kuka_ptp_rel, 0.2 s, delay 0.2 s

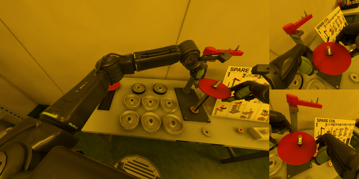R joints 77 76 -62 126 59 -75 85, 482 -300 206, 26 30 -92, 88 -47 10, 26, tips 12 19 124, 15 75 125, 6 43 73, -10 41 65, -22 40 58. L joints 93 1 -79 72 72 -58 52, 538 -194 212, -9 -35 -93, -88 48 -9, 30, tips 15 -16 124, 15 -77 125, 6 -44 75, -10 -40 66, -21 -39 60. Torso joints 289. Base. Head 17 45. Camera 100 21 519, 67 21 -71, 30 -95 0

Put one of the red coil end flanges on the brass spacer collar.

R: PTP_REL {A1 -2.24, A2 0.52, A3 -0.96, A4 0.51, A5 -2.40, A6 2.08, A7 1.20}
R: GRIP(23.5)
L: PTP_REL {A1 -1.60, A2 0.34, A3 -0.75, A4 0.72, A5 -1.54, A6 1.09, A7 0.60}
L: GRIP(24.6)
L: SET_thumb({thumb_x -0.5, thumb_y -1.0, thumb_z -1.0})
